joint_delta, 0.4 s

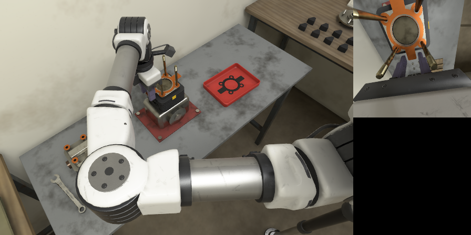R joints -61 92 93 104 89 87 48, 735 79 894, 1 0 -100, -100 1 -1, 30. Torso joints 646. Base. Camera 305 287 1458, 45 -32 -84, -63 -77 -4

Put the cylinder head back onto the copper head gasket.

R493507492495491506512543 B500500500
